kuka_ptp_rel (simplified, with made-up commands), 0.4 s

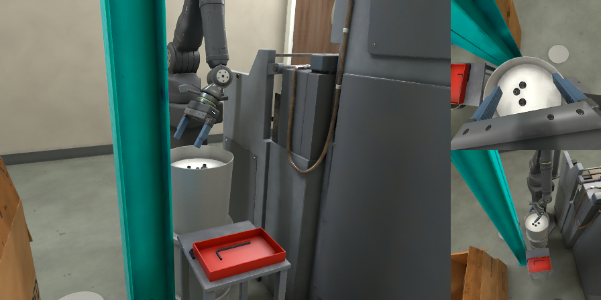R joints -80 38 127 102 -35 154, 200 303 182, 56 0 -83, -1 -100 0, 107. Camera 752 1144 481, -61 -73 -32, -77 64 2

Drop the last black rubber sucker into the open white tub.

PTP_REL {A1 -1.43, A2 -4.42, A3 2.98, A4 3.24, A5 -0.73, A6 -2.27}
GRIP(109.7)
